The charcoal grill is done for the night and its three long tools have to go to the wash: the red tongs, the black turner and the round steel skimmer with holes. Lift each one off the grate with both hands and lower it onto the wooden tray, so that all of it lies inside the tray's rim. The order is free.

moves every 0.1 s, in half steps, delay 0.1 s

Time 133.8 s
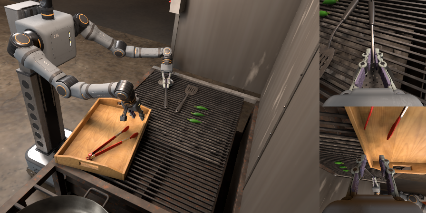C537 R499694491527589536408513537037e412666501 L534712592501568427401508506008e453679641

R548498632500484500500 L412500465501520502500
R544498633500484500500 L432500455501520502500
R538498633500486500500 L456500452501516502500
R533500633500486500500 L474500454499514503500
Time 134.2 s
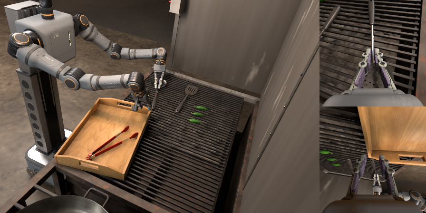C537 R507694512523590538405512529037e417661512 L523712586494569428402508516008e447685643

R527500627500486500500 L488500468
R521502618499488498500
R513514598499490498500 L495500491500502500500
R507526574499492498500
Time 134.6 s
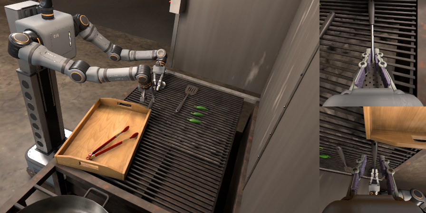C537 R512695531520590539403512522037e420657521 L522712582490568427402507520008e448685640

R502536544
R500538522
R497528508
hold
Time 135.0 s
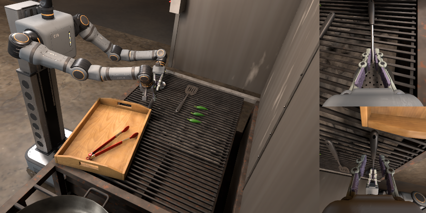C537 R513701537520590539403513520037e420657524 L522712582490568427402507520008e448685640

hold
R496500500
hold
hold
